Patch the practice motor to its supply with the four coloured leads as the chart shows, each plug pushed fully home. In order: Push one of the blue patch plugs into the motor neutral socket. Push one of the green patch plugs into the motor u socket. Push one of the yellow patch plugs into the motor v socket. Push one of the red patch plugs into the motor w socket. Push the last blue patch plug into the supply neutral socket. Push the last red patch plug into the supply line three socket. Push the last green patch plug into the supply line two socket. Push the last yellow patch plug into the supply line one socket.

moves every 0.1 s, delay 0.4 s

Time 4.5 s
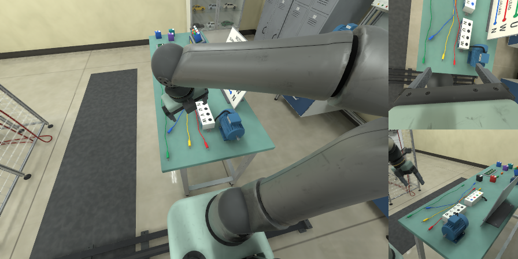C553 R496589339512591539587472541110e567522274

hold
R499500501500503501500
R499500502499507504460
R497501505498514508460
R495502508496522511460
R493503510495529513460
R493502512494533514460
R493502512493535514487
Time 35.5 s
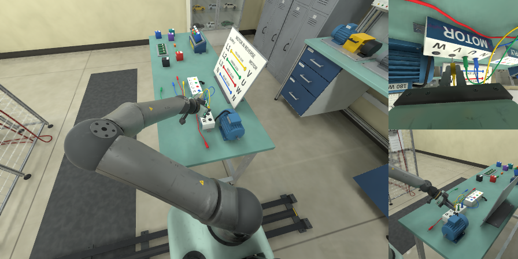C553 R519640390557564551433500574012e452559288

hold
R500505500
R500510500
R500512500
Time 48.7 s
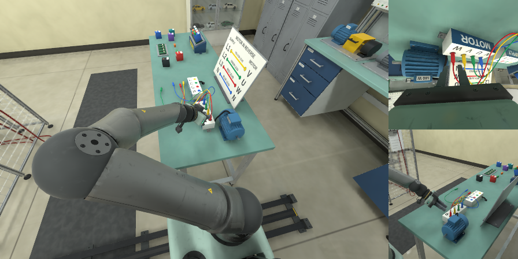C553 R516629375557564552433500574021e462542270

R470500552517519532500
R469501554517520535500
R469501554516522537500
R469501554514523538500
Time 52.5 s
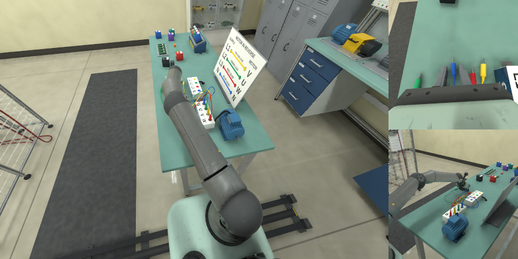C553 R464658471482577562596500528014e485590347

R501492500
R501480500
R501462499
R503451498500500499500
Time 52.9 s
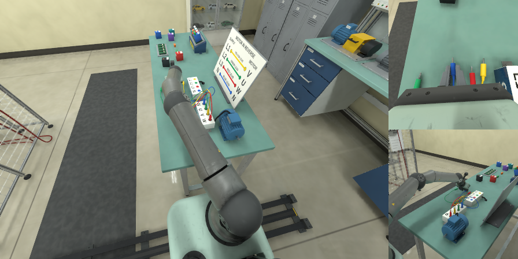C553 R464658471482576562596500528011e485590347

R509448494501496494500
R515455490502492488500
R520470486504486480500
R525486484504481472500
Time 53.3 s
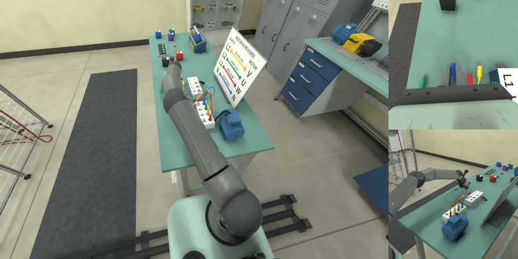C553 R464643470482576562596500528011e485582345

R527495482503478467500e487482481
R528499482502476464500
R528500481500475463500
R529500482498476463500
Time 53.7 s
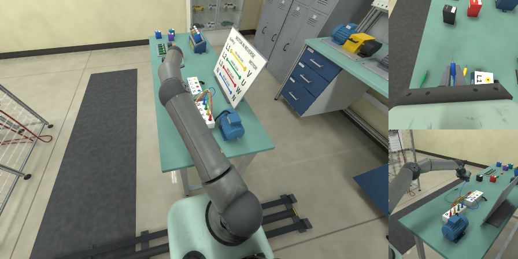C553 R471630466490577563587477543011e483569338

R528500481496476463500
R528500481494476462500
R528500481492476462500
R528499482490477463500
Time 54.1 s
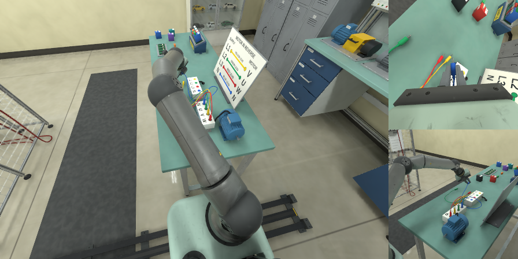C553 R484629457508577564543439567011e478563331

R527499482488478464500
R526500482487478464500
R522504485486480467500
R517509489486484471500
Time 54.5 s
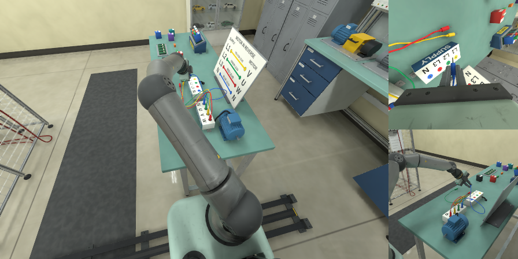C553 R498629448530572563472444578011e474559325

R510518494489489479500
R504524497493493486500
R502522499497496493500
R500515500
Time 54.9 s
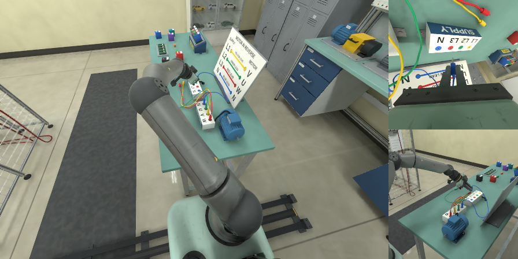C553 R507630441546566559430486570011e470561322

R500507500
R500503500
hold
hold
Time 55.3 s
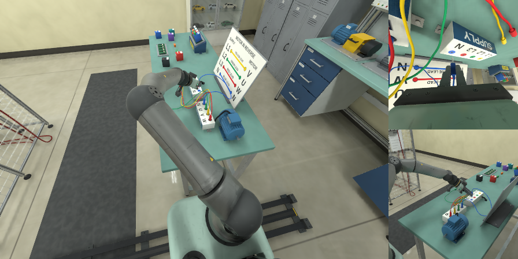C553 R509638441550564559424500565011e467567323

hold
hold
hold
R501500501500500499500
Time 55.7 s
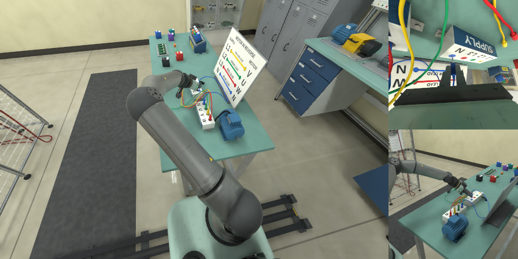C553 R508640441550564559424499565011e467567324

R503500503501500498500
R505501505503500497500
R506501506505500496500
R505501506504500496500
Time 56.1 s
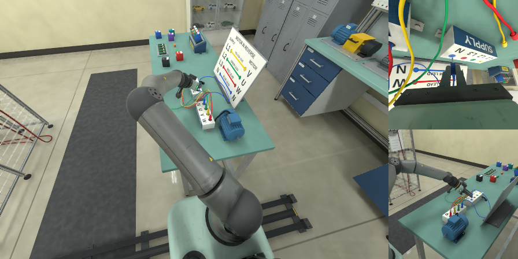C553 R509640441550564559424500565011e467567324

R503501504503499497500
R502501502
R501501501
R500501500
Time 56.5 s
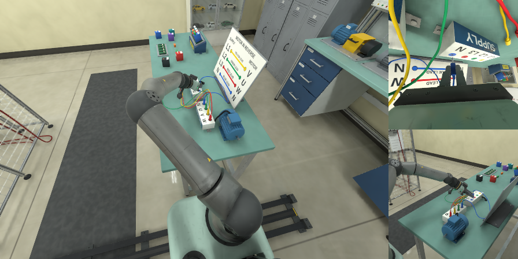C553 R511640443553558562424500565011e464573324

hold
R500500500
hold
hold
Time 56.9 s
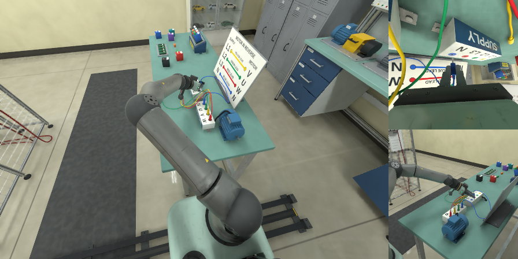C553 R511641444554556563424500565011e463574324

hold
hold
R499501500
R499503500
